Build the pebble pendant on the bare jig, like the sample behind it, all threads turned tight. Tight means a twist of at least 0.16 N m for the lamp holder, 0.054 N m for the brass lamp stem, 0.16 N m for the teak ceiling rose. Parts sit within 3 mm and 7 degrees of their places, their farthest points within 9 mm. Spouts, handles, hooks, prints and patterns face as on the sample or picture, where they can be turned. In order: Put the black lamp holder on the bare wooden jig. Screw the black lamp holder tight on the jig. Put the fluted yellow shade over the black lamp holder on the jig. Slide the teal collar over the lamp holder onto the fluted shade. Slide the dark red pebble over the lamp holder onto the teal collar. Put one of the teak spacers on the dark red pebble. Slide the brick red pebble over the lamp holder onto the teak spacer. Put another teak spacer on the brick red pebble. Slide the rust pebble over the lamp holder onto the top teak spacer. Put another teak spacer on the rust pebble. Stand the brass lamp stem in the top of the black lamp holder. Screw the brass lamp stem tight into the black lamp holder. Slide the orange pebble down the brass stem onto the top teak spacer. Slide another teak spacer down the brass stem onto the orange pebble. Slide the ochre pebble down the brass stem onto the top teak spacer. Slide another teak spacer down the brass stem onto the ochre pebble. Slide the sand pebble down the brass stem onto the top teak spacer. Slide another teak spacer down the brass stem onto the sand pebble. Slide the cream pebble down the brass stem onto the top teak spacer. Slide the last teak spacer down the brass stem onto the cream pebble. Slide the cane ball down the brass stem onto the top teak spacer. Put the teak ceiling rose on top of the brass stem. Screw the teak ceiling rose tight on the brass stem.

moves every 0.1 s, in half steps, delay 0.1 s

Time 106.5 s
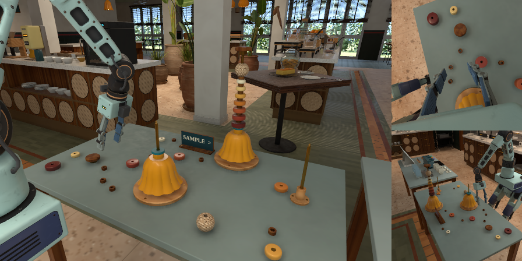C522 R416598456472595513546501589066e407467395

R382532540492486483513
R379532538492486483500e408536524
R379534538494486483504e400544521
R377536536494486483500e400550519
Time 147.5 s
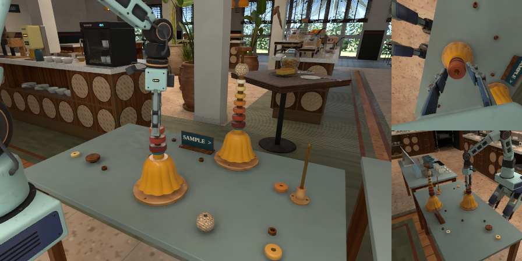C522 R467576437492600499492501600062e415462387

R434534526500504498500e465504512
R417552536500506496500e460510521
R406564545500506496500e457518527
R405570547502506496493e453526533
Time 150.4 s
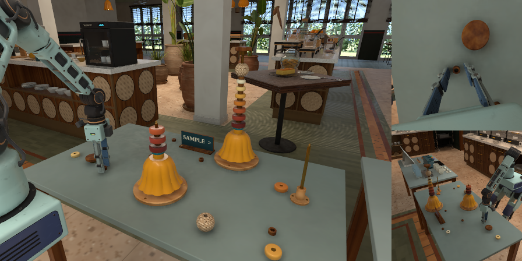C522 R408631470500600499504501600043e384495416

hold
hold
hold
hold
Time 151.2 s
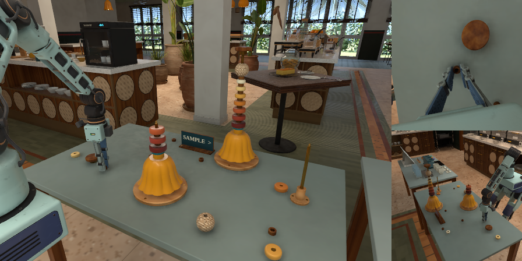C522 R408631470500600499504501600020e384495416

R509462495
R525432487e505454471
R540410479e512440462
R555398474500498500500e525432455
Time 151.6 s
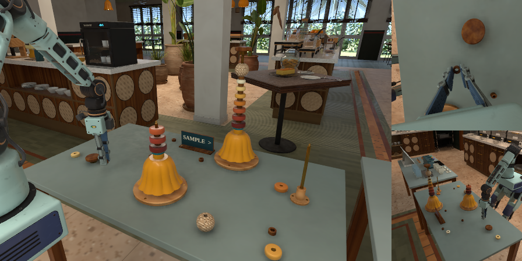C522 R412618467500600500504500600020e386486411

R569396468e533434452
R578400463498496500500e537440452
R582404463e537446454
R582410461498498500500e537452456
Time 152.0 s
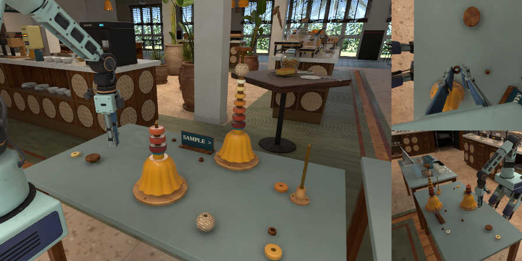C522 R428596460500600500502500600020e394472400

R586414458498498500500e537458456
R590416456498496498500e537462458
R592418455e537466458
R591424451500496500500e536472460
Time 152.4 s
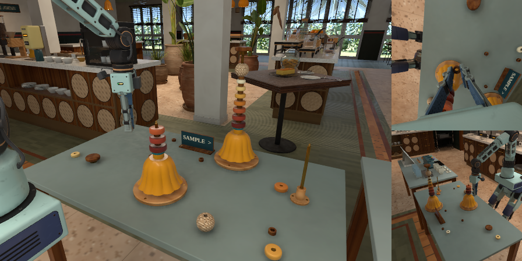C522 R447577451500600499500501600020e402463390

R591430447
R583442448498498500500
R571458452498498498500
R548480462
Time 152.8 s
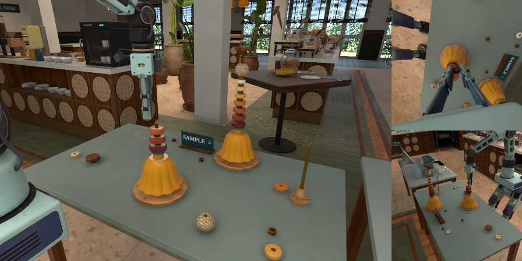C522 R465564440499600499497501600020e409459382

R527494475
R513500487
hold
hold
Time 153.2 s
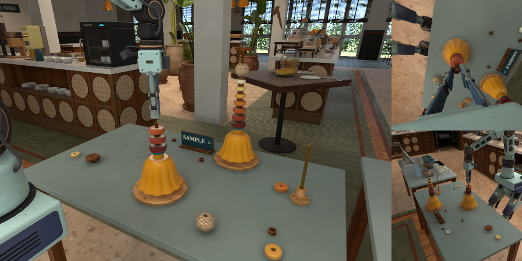C522 R469563436500600499497501600020e411458381

hold
hold
R500508500
R500514500
R500516500
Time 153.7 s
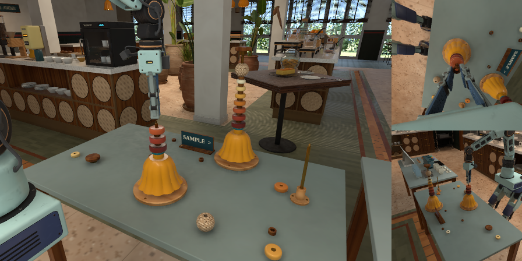C522 R469565436500600499497501600020e411458381

R500516500
R500514500
R500512502
R500514500
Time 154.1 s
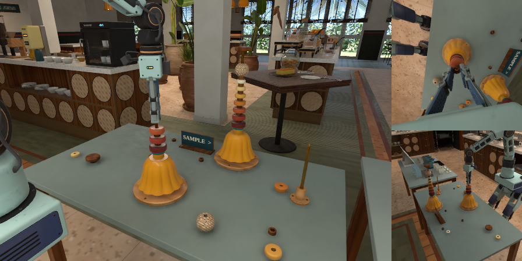C522 R469568436500600499497501600020e411459383

R500518500
R500518500
R500516500e495506513
hold
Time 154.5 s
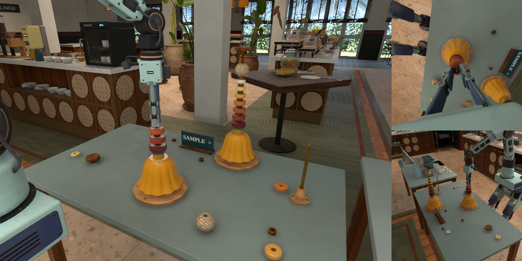C522 R469571436500600499497501600020e411460385

R500502500
hold
hold
R500502500500500500510
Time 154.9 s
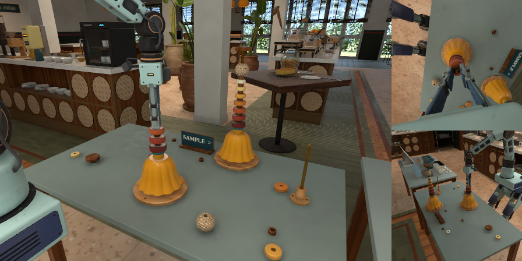C522 R469572436500600499497501600020e411460385

R500502500500500500509
hold
hold
R504496500500500500512
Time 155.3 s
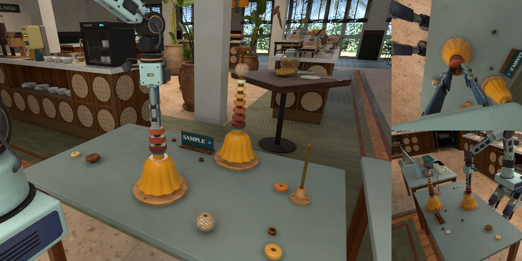C522 R469572436500600499497501600029e411460385

R511490495
R531486488500508502500
R557484484501526506500
R580486481501542508500
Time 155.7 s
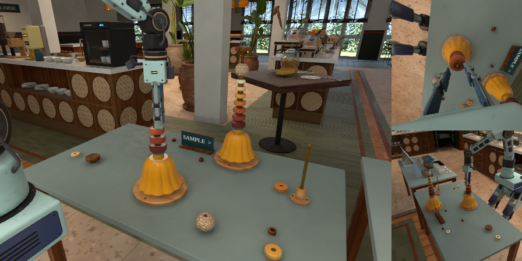C522 R475569434498600500506501600041e414461386

R596486477501548508500
R604486476503552510500e559534538
R602490478503554510500
R602492480505556507500
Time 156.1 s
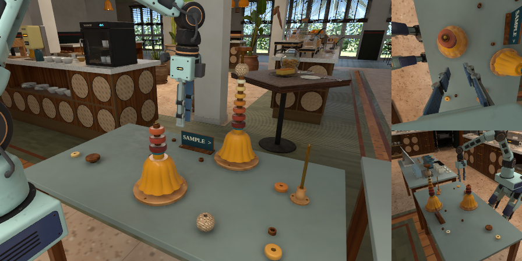C522 R497567430491600503543501590041e427468394

R602492478505554507500
R604492476507554507500
R600496481509554505500e573540506
R601496483509556505500e573542502
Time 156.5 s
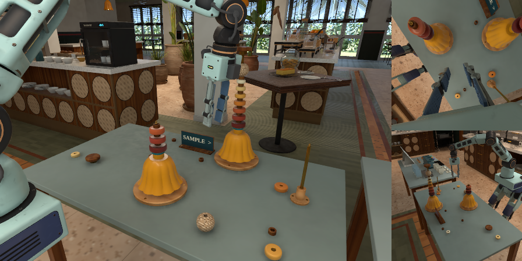C522 R519565425488599512576501565041e444476396

R599498483509554505500e572542494
R603500482510554503500e571542486
R603500482510556501500
R599502485510556501500
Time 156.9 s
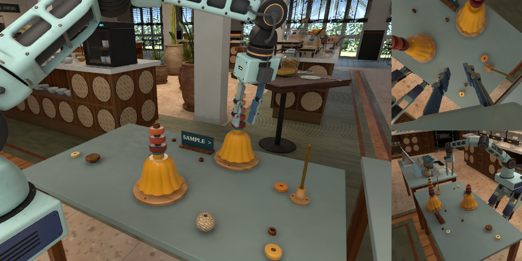C522 R541565421492597522596501529041e460486393

R599504487510556501500
R599506489512554499500
R600508491512554497500
R598512495512556497500
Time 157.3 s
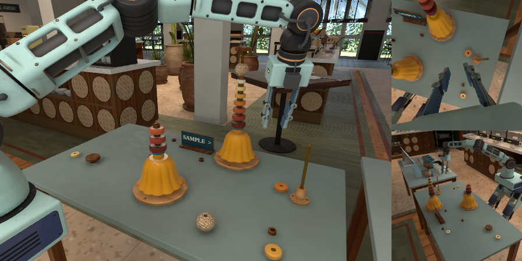C522 R562566418502595530599502488041e474496387

R595518499511556495500
R587522504509552495500
R576524510507544493500
R558526512505532493500
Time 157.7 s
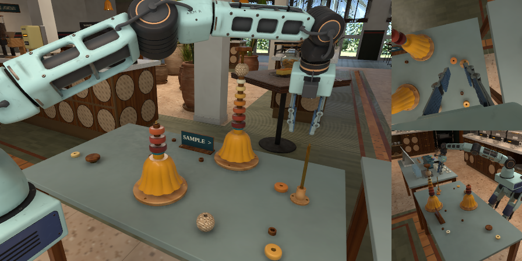C522 R581571419516593533588502453041e482507382

R534520512504520496500
R517510510504510498500
R507504507502504498500
hold
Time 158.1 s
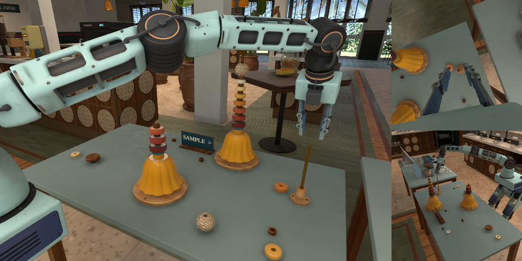C522 R585574420521592533583501444041e484511381

hold
hold
hold
R500512500e495508511
R500530498e497510512
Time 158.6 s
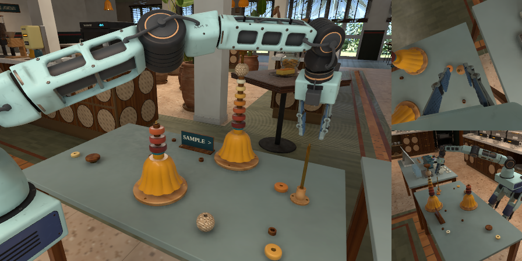C522 R585574421521592533583501444041e484511383

R500556500e497514512
R500572500e500522514
R500586500
R500586500
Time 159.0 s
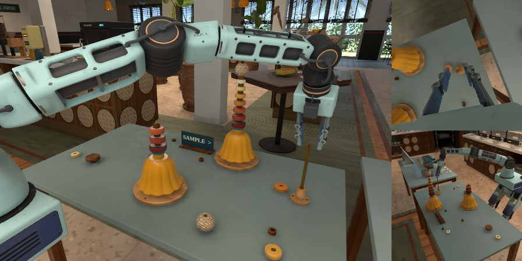C522 R585587421521592533583501444041e484516385

R500576500
R500562500
R500542498
R500526500
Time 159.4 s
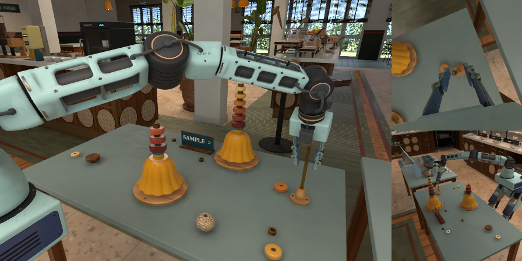C522 R585602420521592533583501444041e485521386

hold
R500502500
R500498500500500500460
hold
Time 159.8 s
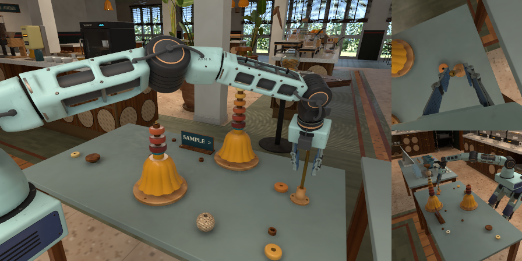C522 R585605420521592533583501444041e485522386

hold
hold
hold
hold
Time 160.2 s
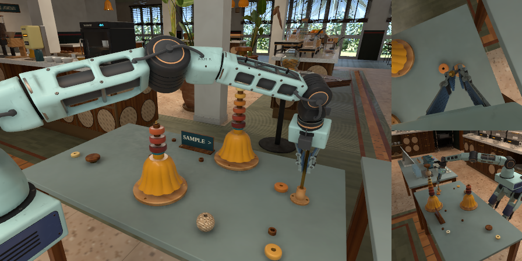C522 R585605420521592533583501444009e485522386

hold
hold
hold
hold
R500488500
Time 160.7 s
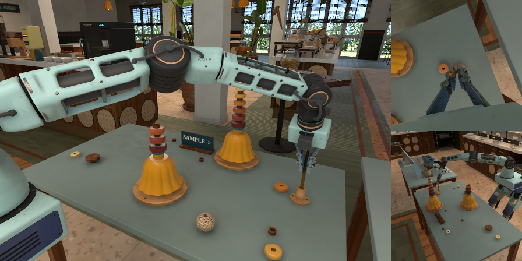C522 R585605420521592533583501444008e485522386

R500472500
R500458500
R500450498
R500442500
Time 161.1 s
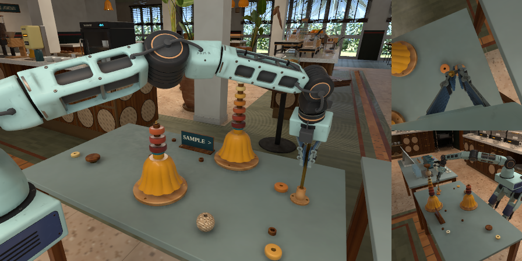C522 R585597420521592533583501444008e484518386

R498436500
R492428501e486468504
R480424502
R466418506
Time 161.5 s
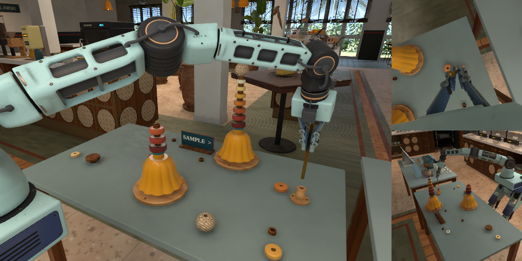C522 R583582421521592533583501444008e482510386

R450414506
R432414508498502500500
R417418511e415416534
R403424513498502500500e403416531
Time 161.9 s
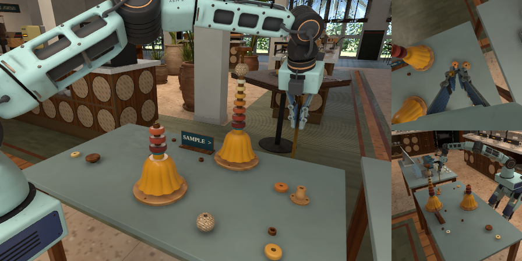C522 R570563423522592533582500443008e467492392

R397434514498504502500e400422521
R393444514498504502500e397428512
R389450515498504502500e394432504
R387456515e393438494
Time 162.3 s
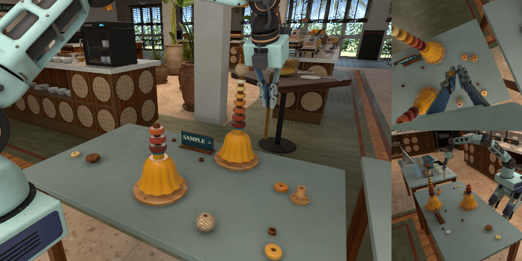C522 R547550426523592532581500441008e443475395

R383460515500504502500e392442484
R383468515e392448474
R379470518498504502500e393452466
R379474518e397460457
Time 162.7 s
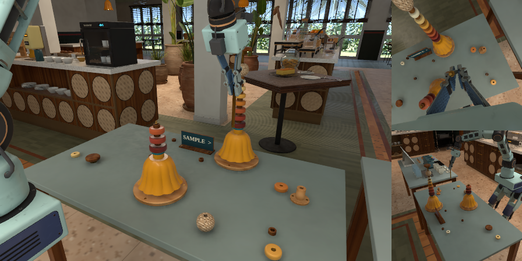C522 R521543429524592531579500439008e420463389

R381478517498502502500e402466453
R385484515498504502500e413470441
R387488515e415478443
R385492517498502500500e406496466
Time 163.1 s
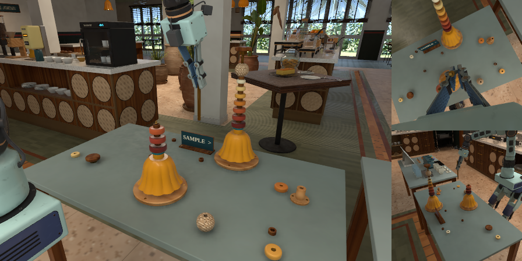C522 R496539432524592530578500437008e400457377

R383494519500502500500e395512482
R393496518e402518487
R411500514498502500500e420520489
R437502509e445516492
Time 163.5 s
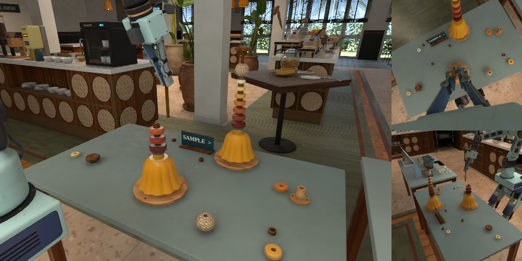C522 R476538435525592530577500436008e384459374

R460502506e467512496
R482500504e484506498
R494500503
hold
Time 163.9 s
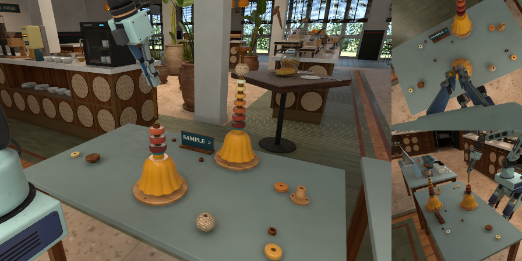C522 R468539436525592529577499436008e375461373

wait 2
R500500500
R500504500
R500510500
R500512500
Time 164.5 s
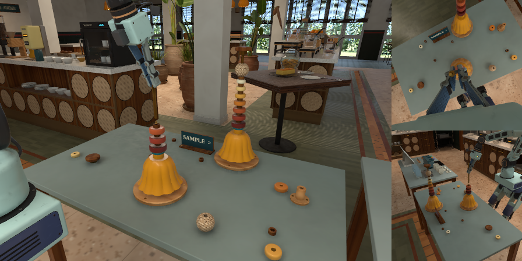C522 R468540436525592529577499436008e375461373

R500510500
R500508500
R500508500
R500508500
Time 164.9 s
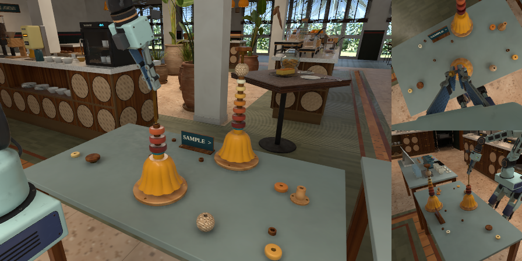C522 R468542436525592529577499436008e376461373

R500508498
R500506500
R500500500
hold
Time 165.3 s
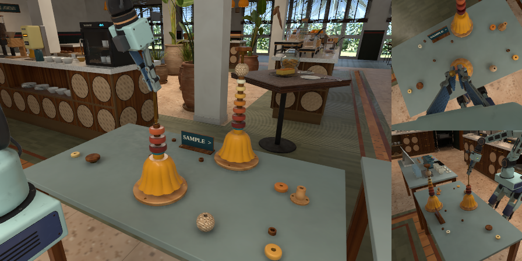C522 R469542436526592530577499436008e376461373

hold
hold
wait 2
R498500498500514500500
R498502498500528500500
